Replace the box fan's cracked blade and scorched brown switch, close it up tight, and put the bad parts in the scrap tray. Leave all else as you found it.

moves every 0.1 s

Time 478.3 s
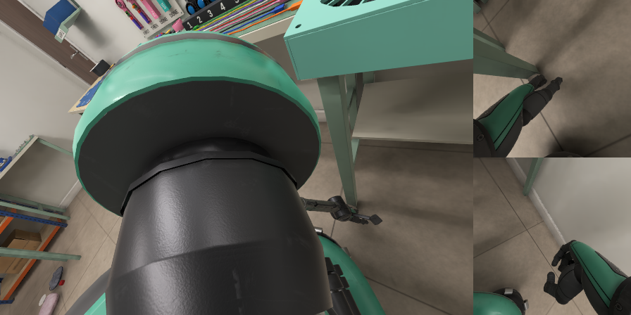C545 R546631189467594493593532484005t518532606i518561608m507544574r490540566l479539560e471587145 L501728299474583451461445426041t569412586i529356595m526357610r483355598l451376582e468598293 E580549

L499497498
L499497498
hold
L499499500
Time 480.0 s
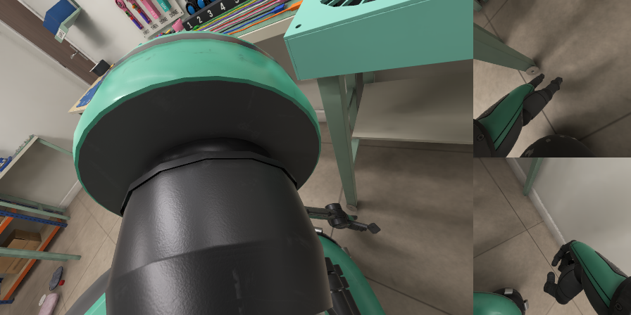C545 R546631189467594493593532484005t518532606i518561608m507544574r490540566l479539560e471587145 L497725292474583451461445426047t569412586i532354593m512346601r477352594l451376582e459597291 E580549

Li503500500m490494494
hold
hold
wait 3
Lm498504504
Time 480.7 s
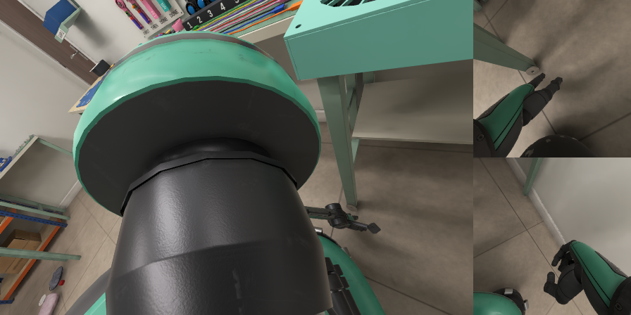C545 R546631189467594493593532484005t518532606i518561608m507544574r490540566l479539560e471587145 L497725292474583451461445426048t569412586i534354593m506344599r477352594l451376582e459597291 E580549

Lm498511512
Lm498514514
Lm499515513
Lm498516511
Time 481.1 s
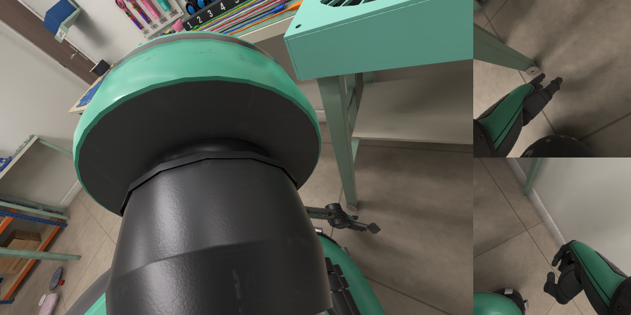C545 R546631189467594493593532484005t518532606i518561608m507544574r490540566l479539560e471587145 L497725292474583451461445426039t569412586i534354593m504363618r477352594l451376582e459597291 E580549

Lm498517510
Lm499518509
Lm500518507
Lm500512504
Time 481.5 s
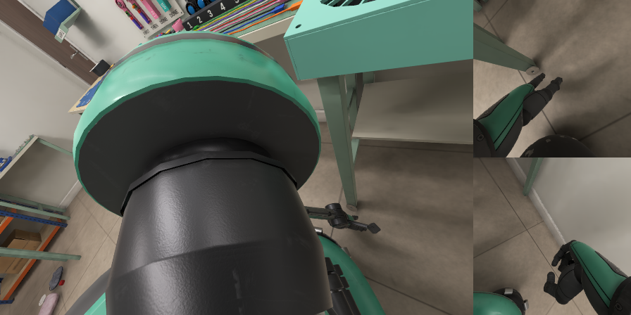C545 R546631189467594493593532484005t518532606i518561608m507544574r490540566l479539560e471587145 L497725292474583451461445426025t569412586i534354593m502390633r477352594l451376582e459597291 E580549

hold
hold
L502499506500502500500m500498500
L504499513500504500500
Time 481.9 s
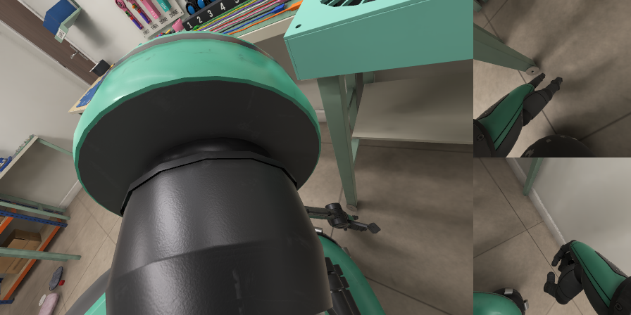C545 R546631189467594493593532484005t518532606i518561608m507544574r490540566l479539560e471587145 L497725293474583451460445427021t569412586i534354593m502399635r477352594l451376582e459597291 E580549

L506499517500505500500
L506500517500505500500m500499500
L506500517500505500500
L504501516500505500500m500499500
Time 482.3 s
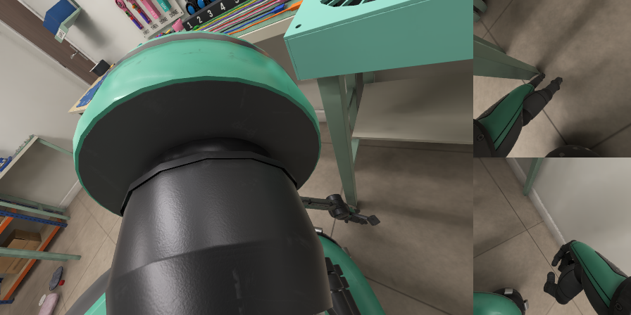C545 R546631189467594493593532484005t518532606i518561608m507544574r490540566l479539560e471587145 L500725301470583453455445430022t569412586i534354593m502396634r477352594l451376582e463597296 E580549

L504502512m500498499
L504503508
L503504504m500501500
L501506501m500504501
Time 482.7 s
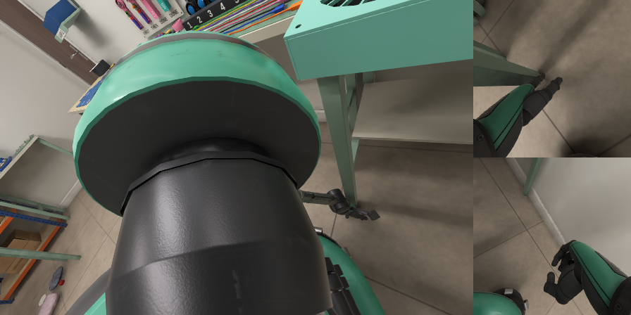C545 R546631189467594493593532484005t518532606i518561608m507544574r490540566l479539560e471587145 L501726305469583454454445431023t569412586i534354593m502395634r477352594l451376582e467597298 E580549

L499506499
L499505499m500504501
L499505499
L500504498
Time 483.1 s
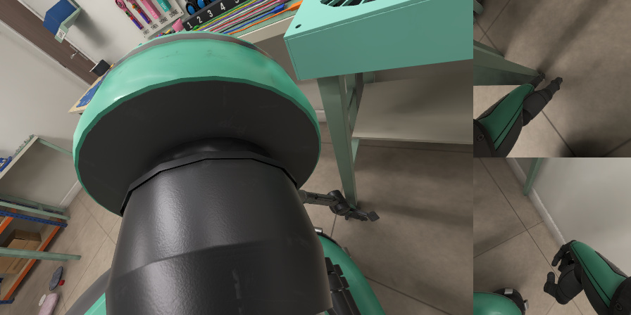C545 R546631189467594493593532484005t518532606i518561608m507544574r490540566l479539560e471587145 L501729304469583454454445431020t569412586i534354593m502400635r477352594l451376582e471598297 E580549

L500503498
L499502499
L500501500
hold
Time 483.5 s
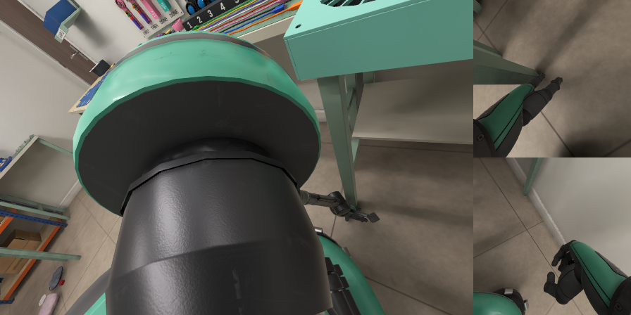C545 R546631189467594493593532484005t518532606i518561608m507544574r490540566l479539560e471587145 L501730304469583454454445431020t569412586i534354593m503401635r477352594l451376582e473598296 E580549

hold
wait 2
L500500500
hold
L500500499
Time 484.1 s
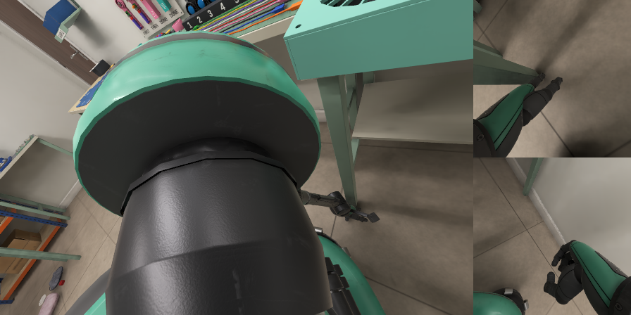C545 R546631189467594493593532484005t518532606i518561608m507544574r490540566l479539560e471587145 L501730304469583454454445431020t569412586i534354593m503401635r477352594l451376582e474598296 E580549

hold
hold
hold
Li497500500r503499499
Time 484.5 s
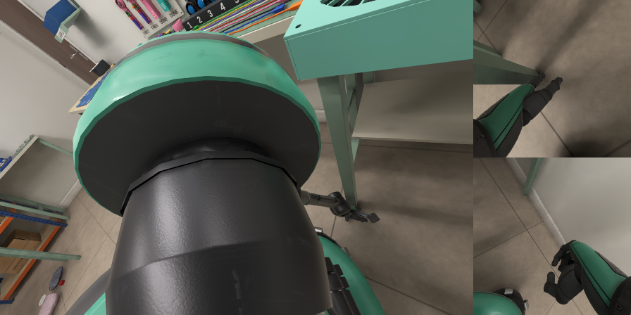C545 R546631189467594493593532484005t518532606i518561608m507544574r490540566l479539560e471587145 L501730304469583454454445431020t569412586i534354593m503401635r477352594l451376582e474598296 E580549

hold
Li497501501
Li497502503r503499499
Li497502503
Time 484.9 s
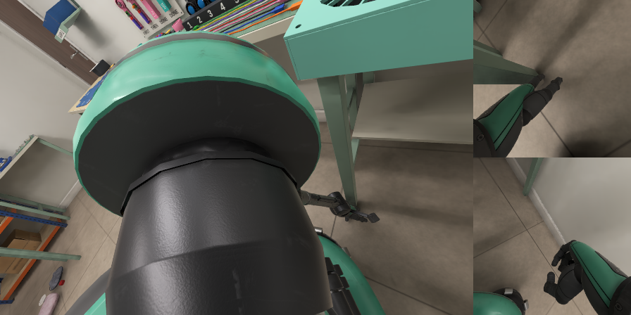C545 R546631189467594493593532484005t518532606i518561608m507544574r490540566l479539560e471587145 L501730304469583454454445431019t569412586i531355595m503401635r478352594l451376582e473598296 E580549

Li497502503
Li497502502r503499499
hold
Li497501501
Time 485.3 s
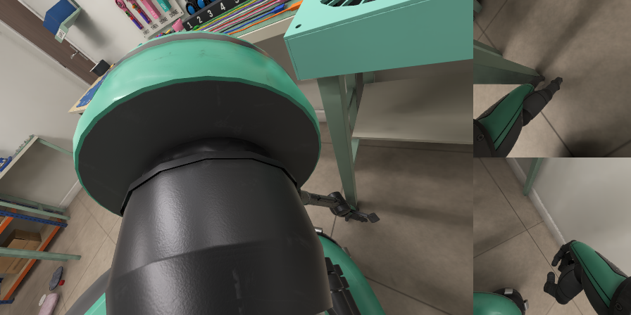C545 R546631189467594493593532484005t518532606i518561608m507544574r490540566l479539560e471587145 L501730304469583454454445431018t569412586i529357597m503401635r479352593l451376582e473598296 E580549

hold
Li497501501
Li498500500
Lr503499498
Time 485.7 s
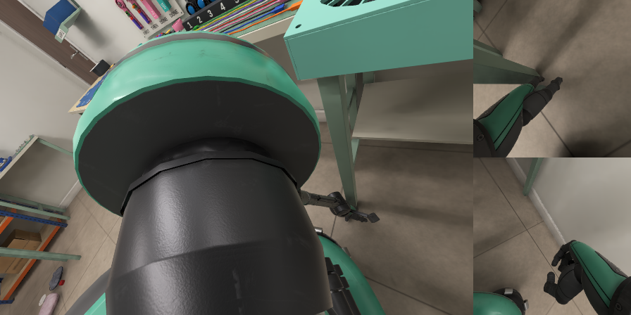C545 R546631189467594493593532484005t518532606i518561608m507544574r490540566l479539560e471587145 L501730304469583454454445431018t569412586i526358598m503401635r479352593l451376582e473598296 E580549

Li501500500m500499500
Li501499500
Lm500499500r503499498
Li500499499m500502500r504497495
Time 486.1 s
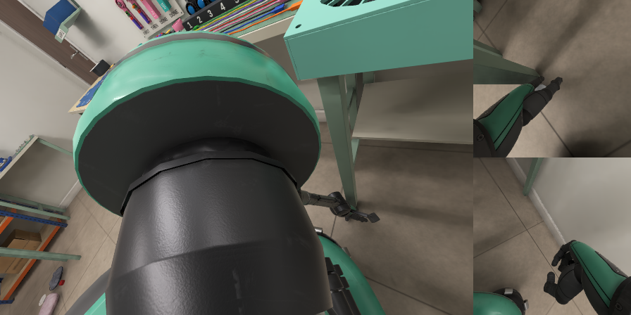C545 R546631189467594493593532484005t518532606i518561608m507544574r490540566l479539560e471587145 L501730304469583454454445431019t569412586i527357597m502399635r480354596l451376582e474598296 E580549

L499498499m500501500r506495493
L497496496i500498497m500501500r507495493
L497492492500499500500i500496495m500503500r508495493
L497489487500497500500r507495493
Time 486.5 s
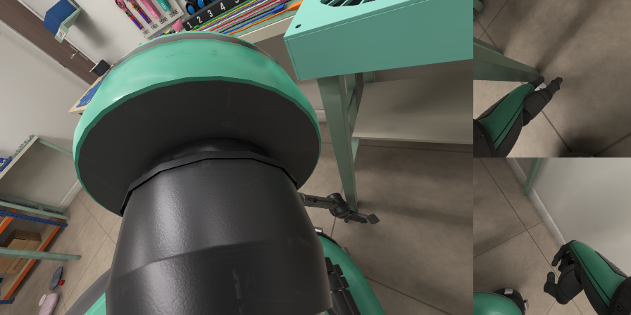C545 R546631189467594493593532484005t518532606i518561608m507544574r490540566l479539560e471587145 L500727301470583453455445430018t569412586i526356596m503403635r487349590l451376582e469598296 E580549

L495489484500495500500m500504500r501498497
L493491483500494500500i500500499m500505500r495503504
L495494485500495500500m501505500r495504506
L496498487500496500500m501505499r497506507
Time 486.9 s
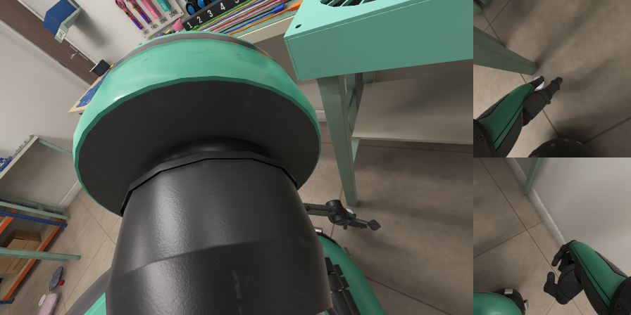C545 R546631189467594493593532484005t518532606i518561608m507544574r490540566l479539560e471587145 L498724294474583452461445427014t569412586i526357598m503409635r483352593l451376582e460597292 E580549

L497499492i501497497m500504499r499504505
L498500497m500505499
Li500498498m500506499r499501501
Li500502502m500506499
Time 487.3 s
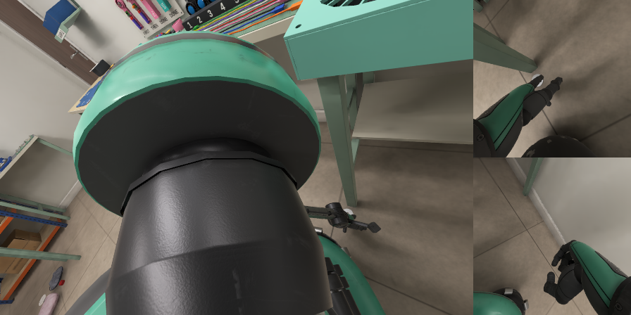C545 R546631189467594493593532484005t518532606i518561608m507544574r490540566l479539560e471587145 L497724293474583451462445426012t569412586i527354594m503417634r483355597l451376582e459597291 E580549

Lm500505498
Li500499498m500505498
Li504502501m500494499r496506506l501506507
Li507497496m502440484r495500501l501502503
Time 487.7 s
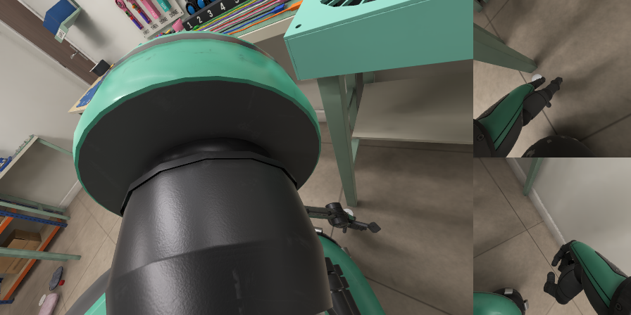C545 R546631189467594493593532484005t518532606i518561608m507544574r490540566l479539560e471587145 L497724293474583451461445426010t569412586i529360601m503414632r480358601l451379586e459597291 E580549

Lm502425468r496496495l500498498
L500499500r498494493
Li502497495
Li501498497m501493492
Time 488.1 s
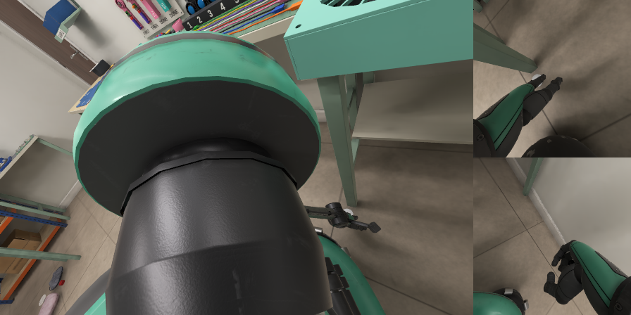C545 R546631189467594493593532484005t518532606i518561608m507544574r490540566l479539560e471587145 L497724293474583451461445426047t569412586i534356596m505345601r477353594l451377583e458597291 E580549

hold
hold
hold
L499501505496500502500
L499503510493500503500
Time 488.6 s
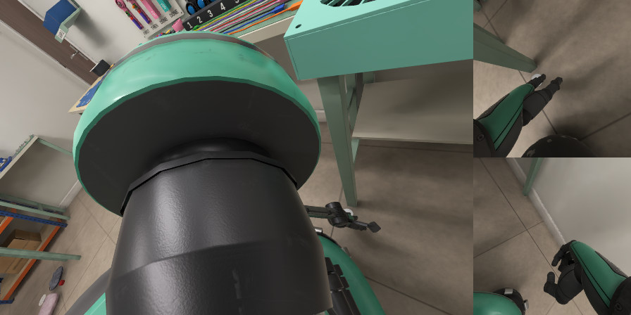C545 R546631189467594493593532484005t518532606i518561608m507544574r490540566l479539560e471587145 L497725294473582449462443427048t569412586i534356595m506343598r477352594l451377583e459597292 E580549

L499506511494500502500
L498508506
L498507504
L499506501
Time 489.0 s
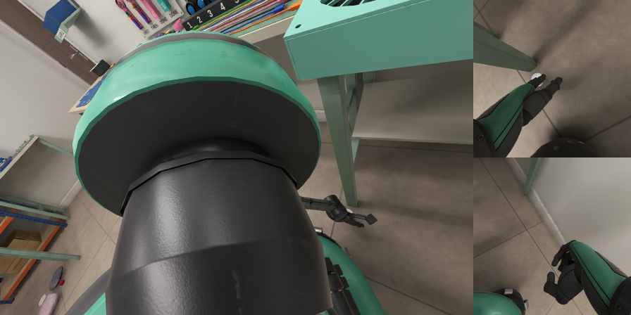C545 R546631189467594493593532484005t518532606i518561608m507544574r490540566l479539560e471587145 L496727297472579445463438430048t569412586i534355595m506343598r477352594l451377583e466598295 E580549

L499504500
L501503500
L502502501
L504501502
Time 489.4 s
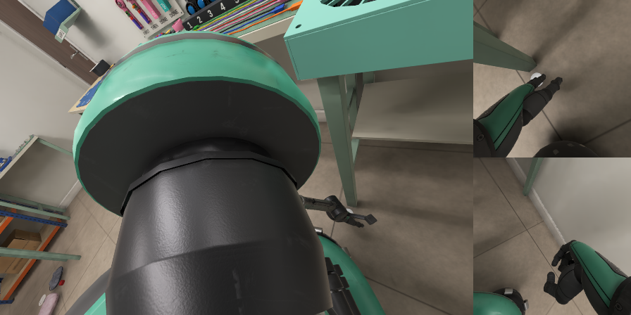C545 R546631189467594493593532484005t518532606i518561608m507544574r490540566l479539560e471587145 L497729297472579445463439430048t569412586i534355595m506342597r477352594l451377583e469598295 E580549

L506500502
L507500502m500501501
L506500502m500501501
L505500502
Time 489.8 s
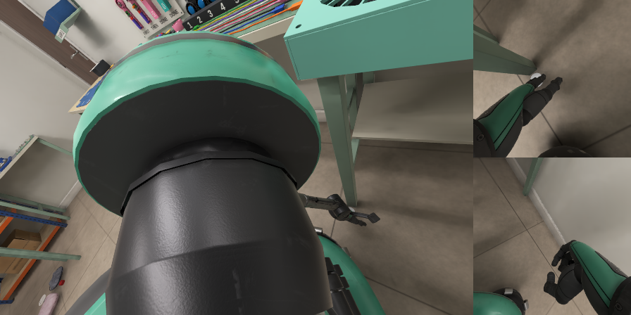C545 R546631189467594493593532484005t518532606i518561608m507544574r490540566l479539560e471587145 L499729298472579446463439430048t569412586i534355595m505342597r477352594l451377583e471598295 E580549

L504500501
L502499501
L500498500
L499497499
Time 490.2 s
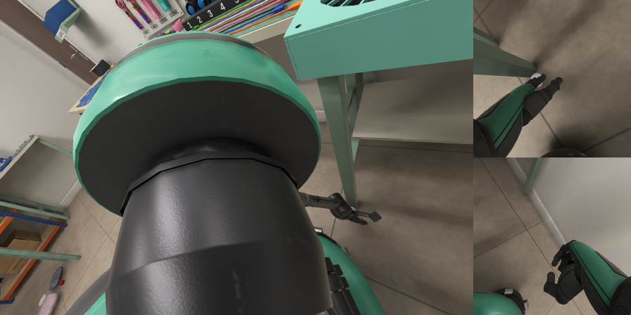C545 R546631189467594493593532484005t518532606i518561608m507544574r490540566l479539560e471587145 L500729299472579446463439430048t569412586i534355595m505343597r477352594l451377583e472598295 E580549

L498495498
L497494496
L495495492
L494497490
